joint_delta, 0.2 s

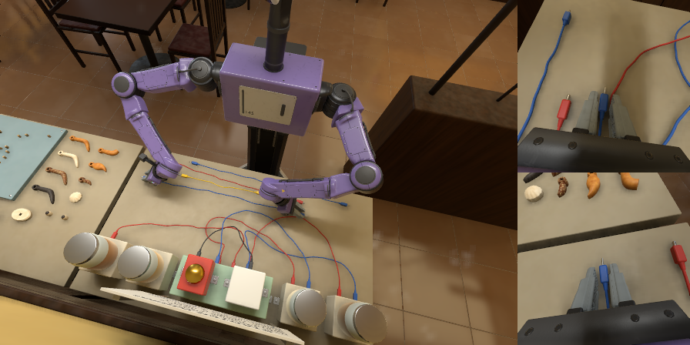R joints 60 77 83 118 -102 -122 6, 364 -471 20, 0 -71 -70, -100 0 0, 21. L joints 84 29 58 112 -63 -134 46, 372 225 23, 5 71 -71, 100 -7 0, 21. Torso joints 819. Base. Camera 745 72 993, -47 -6 -88, -21 98 5

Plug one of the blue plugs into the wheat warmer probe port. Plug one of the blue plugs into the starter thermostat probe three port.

R500500500500500500501479 L499502501502495502501479 B500500500
